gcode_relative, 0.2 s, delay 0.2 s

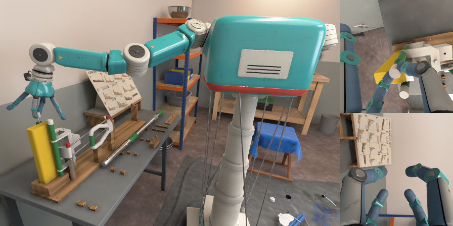R 309 124 434, 3 100 -2, 71 0 70, 42, tips 0 -28 123, 28 0 123, 0 28 123, -28 0 123. L -323 811 305, -9 27 -96, 95 32 0, 10, tips 0 11 123, 84 0 118, 0 -13 123, -84 0 118. Base. Camera -920 295 584, 93 7 -37, 9 -99 4

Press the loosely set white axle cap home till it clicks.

T1 G91 G1 X0.0 Y0.0 Z0.0 A0.0 B0.0 C0.0 S42.1
T2 G91 G1 X0.1 Y-0.4 Z-4.6 A0.7 B-0.3 C0.0 S0.0
